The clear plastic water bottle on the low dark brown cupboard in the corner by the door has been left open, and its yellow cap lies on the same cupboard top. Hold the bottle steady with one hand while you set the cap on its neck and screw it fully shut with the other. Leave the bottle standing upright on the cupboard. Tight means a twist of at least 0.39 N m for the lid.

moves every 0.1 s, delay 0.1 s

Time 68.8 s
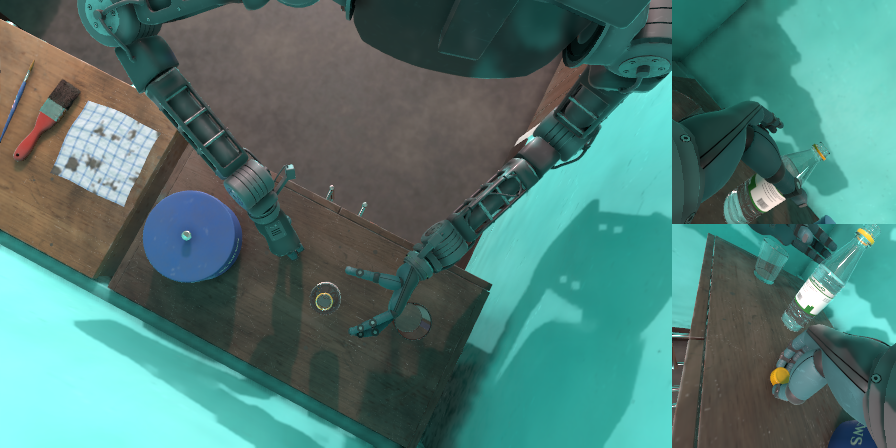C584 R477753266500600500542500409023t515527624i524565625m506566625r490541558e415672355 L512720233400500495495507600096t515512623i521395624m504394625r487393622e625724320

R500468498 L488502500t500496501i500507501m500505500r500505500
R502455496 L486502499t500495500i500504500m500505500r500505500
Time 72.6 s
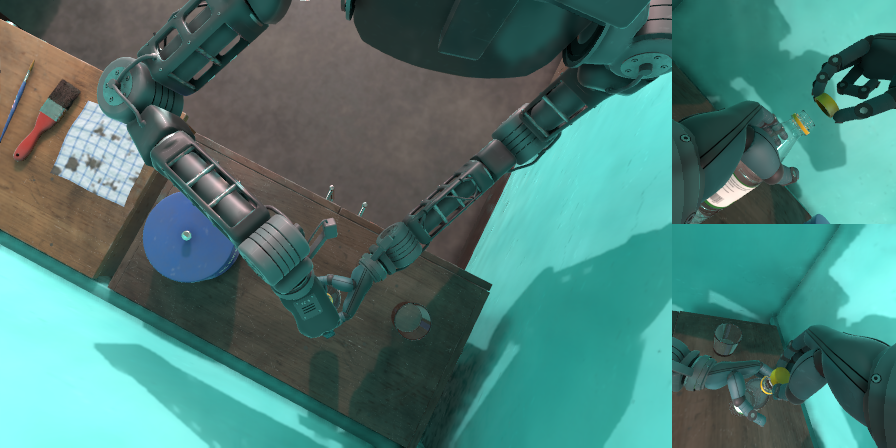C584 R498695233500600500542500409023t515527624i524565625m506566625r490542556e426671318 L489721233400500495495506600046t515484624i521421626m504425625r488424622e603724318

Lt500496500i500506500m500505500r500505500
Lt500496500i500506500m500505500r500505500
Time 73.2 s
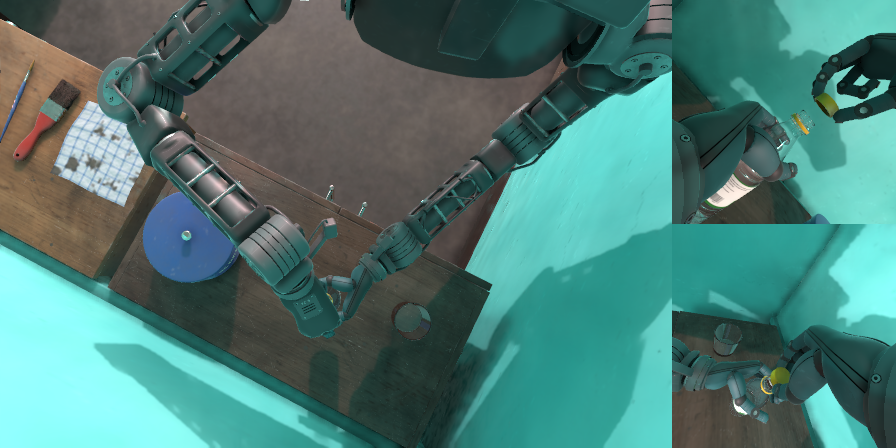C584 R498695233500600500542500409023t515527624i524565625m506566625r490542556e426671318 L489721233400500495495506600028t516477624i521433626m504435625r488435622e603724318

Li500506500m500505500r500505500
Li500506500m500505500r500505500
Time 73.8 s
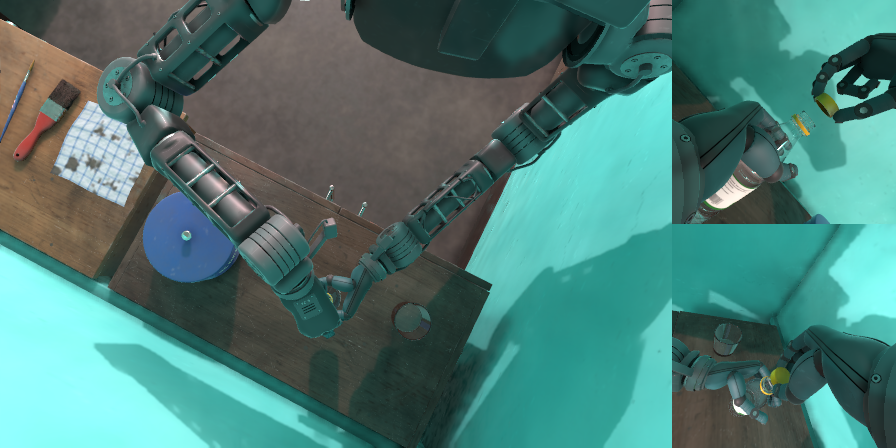C584 R498695233500600500542500409023t515527624i524565625m506566625r490542556e426671318 L489721232400500495495506600021t515480625i521443626m504444626r488443622e603724319

Lt500491499i500506498m500501499r500501499
Lt501479496i499510496m500502498r500502499
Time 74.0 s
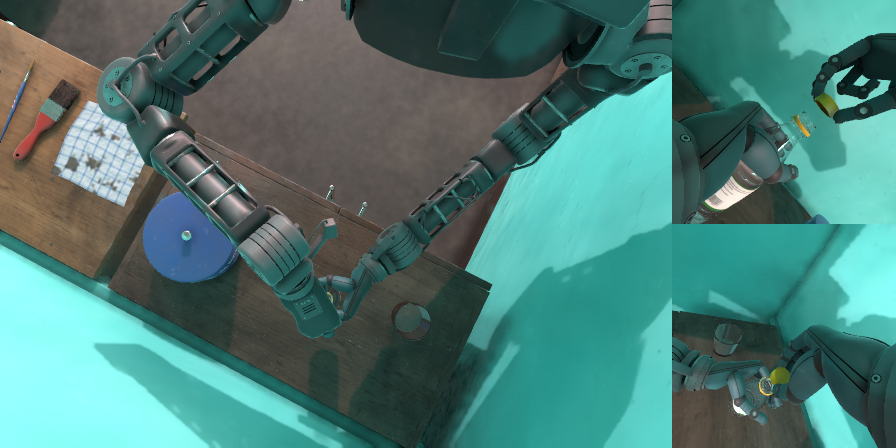C584 R498695233500600500542500409023t515527624i524565625m506566625r490542556e426671318 L489721232400500495495506600020t515481625i521444626m504447626r488442622e603724318

Lt502472492i499515494m500504496r500503499
Lt502473492i499517493m500505497r500504499
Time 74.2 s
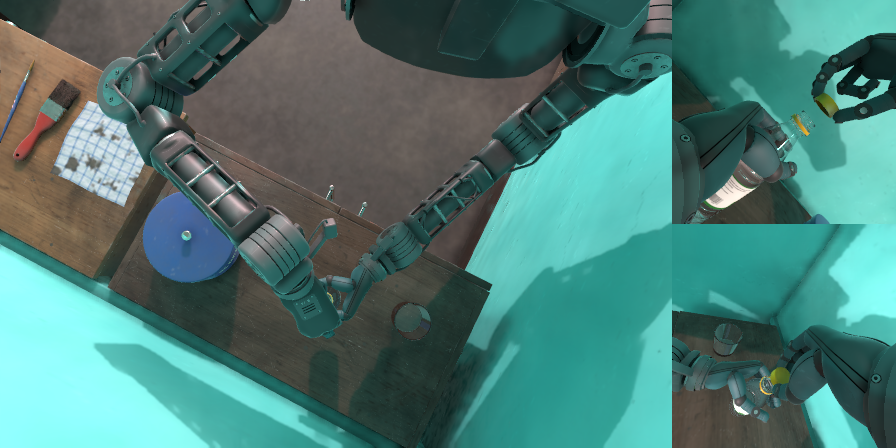C584 R498695233500600500542500409023t515527624i524565625m506566625r490542556e426671318 L489721232400500495495506600013t516475624i521446625m504448624r488443621e603724318

Rt504525492m499488496r500501500 Lt501477493r501505498
Li498513495r501506498
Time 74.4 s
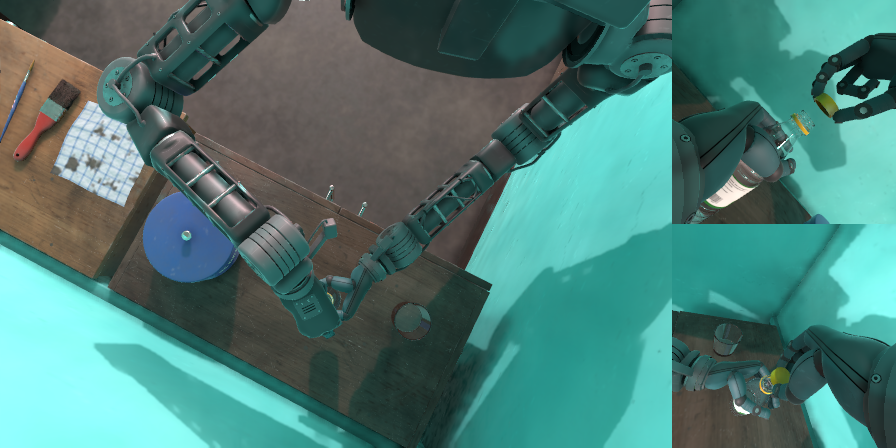C584 R498695233500600500542500409023t515527624i524565625m506566625r490542556e426671318 L489721232400500495495506600007t517472623i522448624m504451622r487443621e603724318

hold
hold
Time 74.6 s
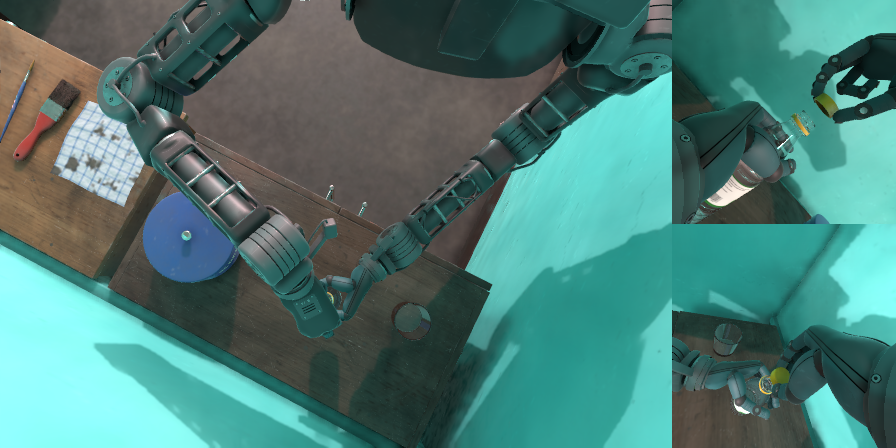C584 R498695233500600500542500409023t516527624i523566625m505565625r490543556e426671318 L489721232400500495495506600007t516473623i521448624m504452622r488444621e603724318

hold
L500504501
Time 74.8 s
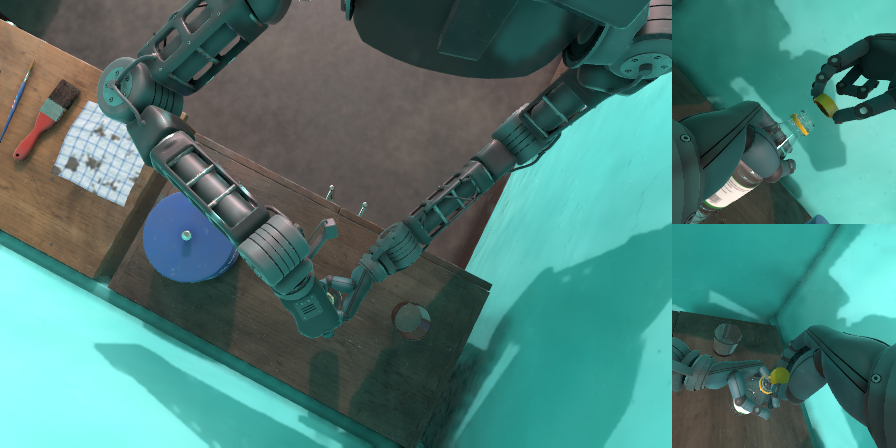C584 R498695233500600500542500409023t516527624i523566625m505565625r490543556e426671318 L489721232400500495495506600008t516473623i520448624m504452622r488444621e603724318

L500507501
L501509502
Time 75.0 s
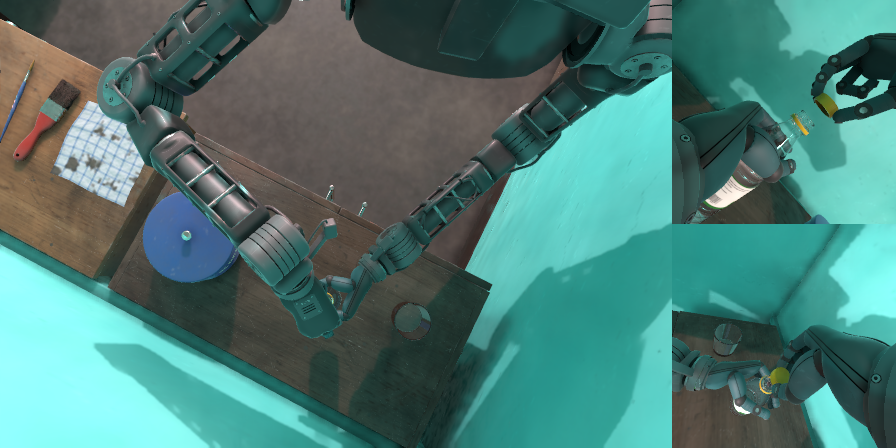C584 R498695233500600500542500409023t516527624i523566625m505565625r490543556e426671318 L488721232400500495495506600008t516473623i520448624m504452622r488444621e603724318

Rt502525491 L501509503
L502510504
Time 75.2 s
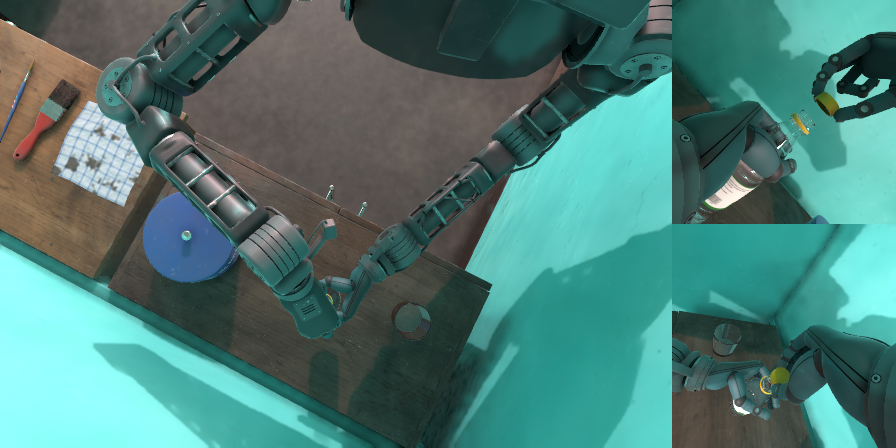C584 R497695232500600500542500409023t516527624i523566625m505565625r490543556e426671318 L488721232400500495495507600008t517473623i520448624m504452622r488445621e603724318

hold
Lt498478494r500503499
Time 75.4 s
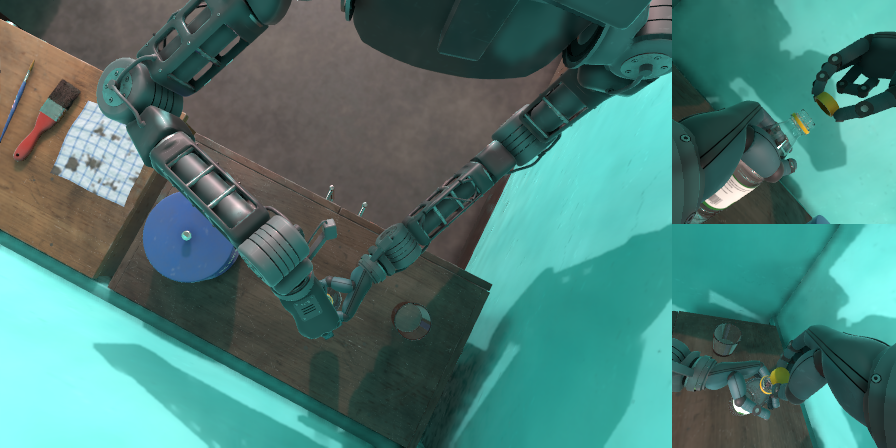C584 R498695232500600500542500409023t516527624i523566625m505565625r490543556e426671318 L488721232400500495495507600008t518473623i520448625m504452622r488445621e603724318

L500509503501500500500
hold
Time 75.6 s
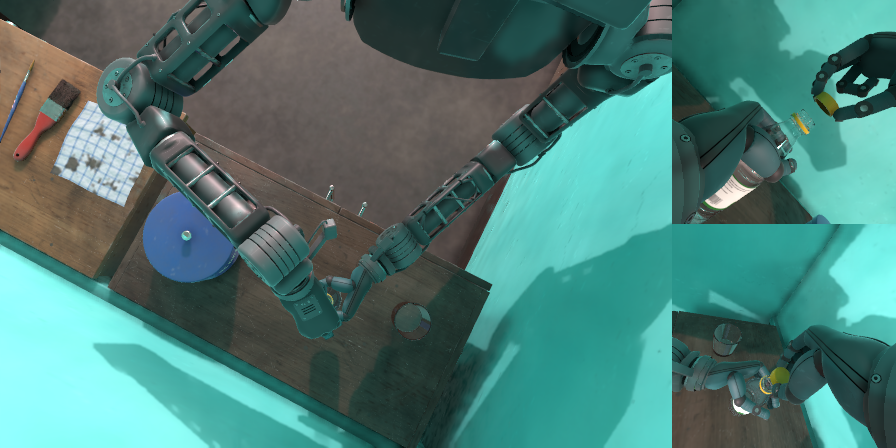C584 R498695232500600500542500409023t516527624i523566625m505565625r490543556e426671318 L488721232400500495495507600008t517473623i520448625m504452622r488445621e603724318

Rt501524491
hold
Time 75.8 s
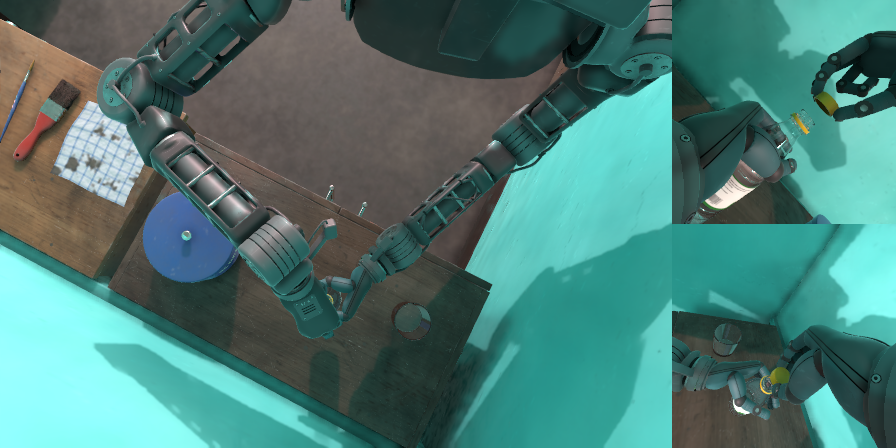C584 R498695233500600500542500409023t515527624i523566625m505565625r490543556e426671318 L488721232400500495495507600008t517473623i520448624m504452622r488445621e603724318

R500502502 L501510503
R501506502 Lt497478494i500513495
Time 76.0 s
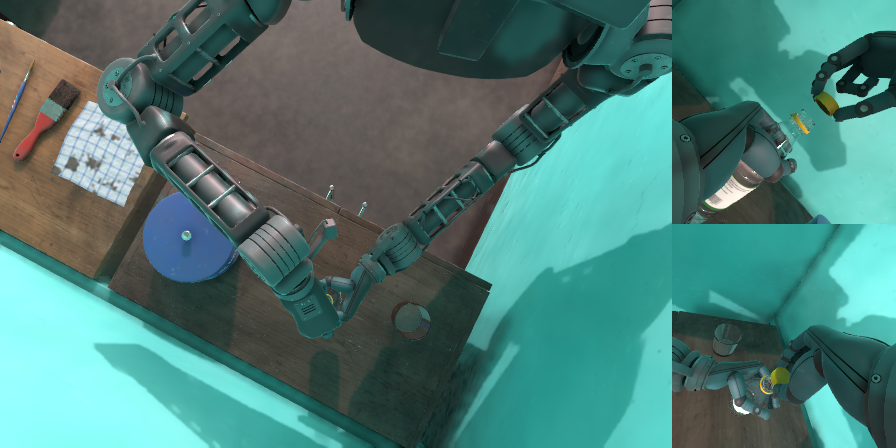C584 R498695233500600500542500409023t514527623i523565625m505565625r490543556e426671318 L488721232400500495495507600008t517473623i520448624m504452622r488445621e603724318

R501510503
R502512503
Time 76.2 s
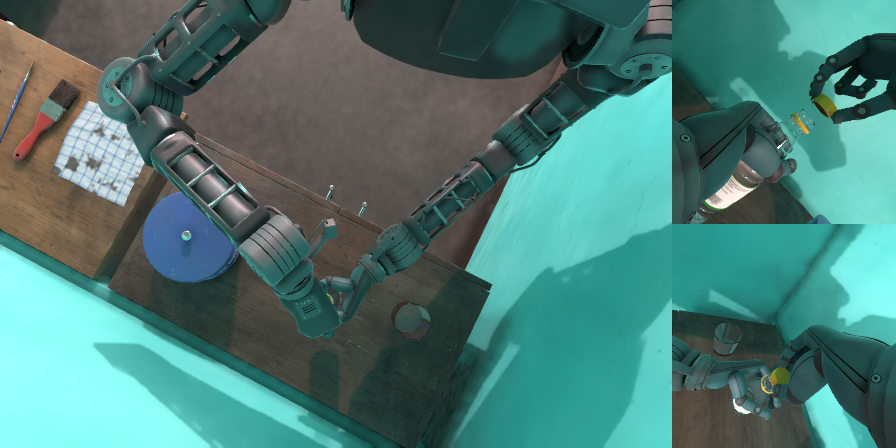C584 R498696233500600500542500409023t514527623i523565625m505565625r490543556e426671318 L488721232400500495495507600008t517473623i521448625m504452622r488445621e603724318

R501511503
R501509502 L501509503
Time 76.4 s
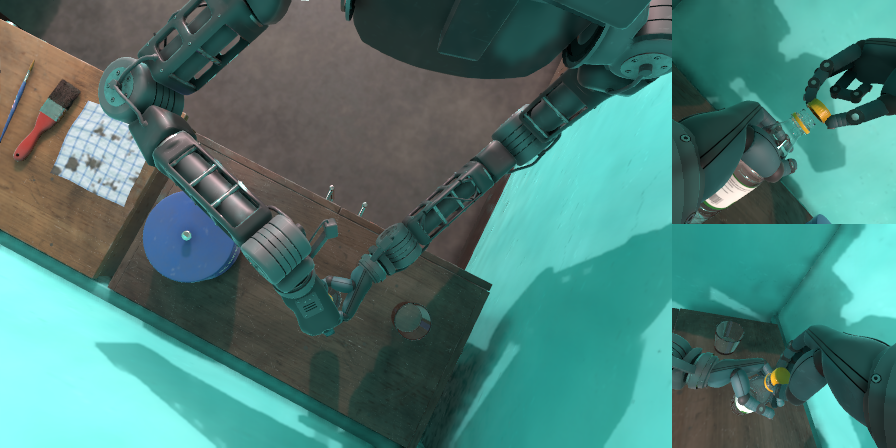C584 R498699233500600500542500409023t514527623i523565625m505565625r490543556e426672319 L488721232400500495495507600008t518473623i522448624m504452622r488445621e603724318

R500508501 Lt495478494i498512496r501504498
R500507501
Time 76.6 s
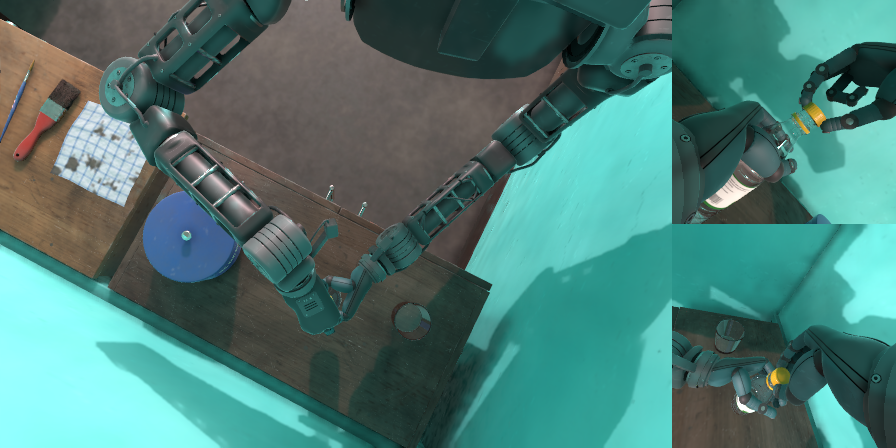C584 R498700233500600500542500409023t514527623i523565625m505565625r490543556e426672319 L488721232400500495495507600008t518473623i522448624m504452622r488445621e603724318

R500506501
R500504501 Li497514494m500501500r500502499
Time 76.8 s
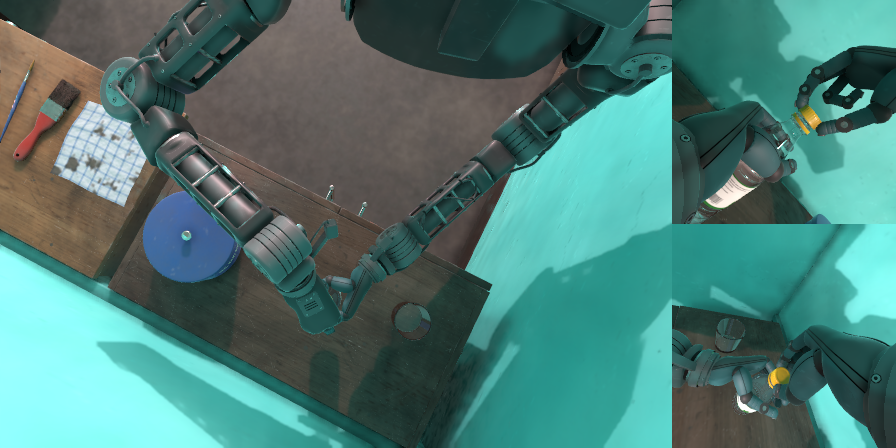C584 R498702233500600500542500409023t514527623i523565625m505565625r490543556e426673320 L488721232400500495495506600009t517473623i523446626m504452622r488445620e603724318

R500505502
R500504502
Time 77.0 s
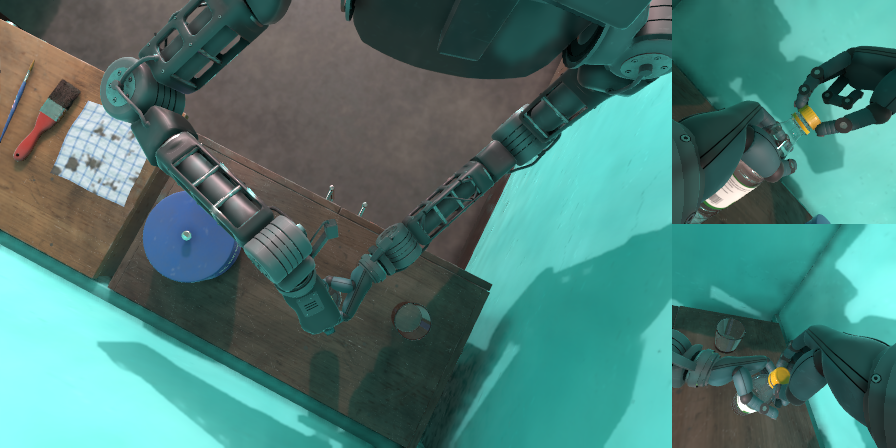C584 R498702233500600500542500409023t514527623i523565625m505565625r490543556e426673320 L488721232400500495495506600008t517473623i521447625m504452622r488445620e603724318

hold
hold
